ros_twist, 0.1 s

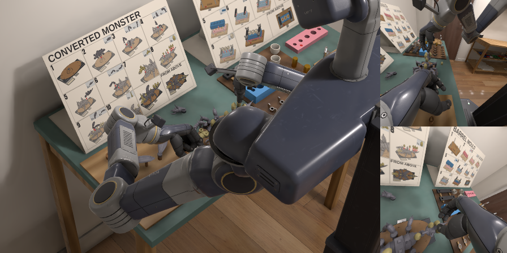R 448 -181 101, 1 0 -100, 69 -72 0, 12, tips 15 33 125, 24 60 125, 6 60 125, -10 40 66, -21 39 59. L 367 53 79, -69 -17 -70, -23 97 0, 13, tips 15 -27 125, 15 -67 126, 7 -44 74, -10 -40 66, -21 -39 60. Base. Camera -402 787 1345, 50 -46 -73, -66 -75 1

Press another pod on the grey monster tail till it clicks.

right_twist: {linear: {x: -0.001, y: 0.002, z: -0.006}, angular: {x: 0.00, y: 0.00, z: 0.00}}
right_gripper: {position: 0.012}
right_thumb: {thumb_x: 0.000, thumb_y: 0.000, thumb_z: 0.000}
right_index: {index_x: 0.000, index_y: 0.000, index_z: 0.000}
right_middle: {middle_x: 0.000, middle_y: 0.000, middle_z: 0.000}
right_ring: {ring_x: 0.000, ring_y: 0.000, ring_z: 0.000}
right_little: {little_x: 0.000, little_y: 0.000, little_z: 0.000}
left_twist: {linear: {x: 0.000, y: 0.000, z: 0.000}, angular: {x: 0.00, y: 0.00, z: 0.00}}
left_gripper: {position: 0.014}
left_thumb: {thumb_x: 0.000, thumb_y: 0.000, thumb_z: 0.000}
left_index: {index_x: 0.000, index_y: 0.000, index_z: 0.000}
left_middle: {middle_x: 0.000, middle_y: 0.000, middle_z: 0.000}
left_ring: {ring_x: 0.000, ring_y: 0.000, ring_z: 0.000}
left_little: {little_x: 0.000, little_y: 0.000, little_z: 0.000}
cmd_vel: {linear: {x: 0.000, y: 0.000}, angular: {z: 0.00}}
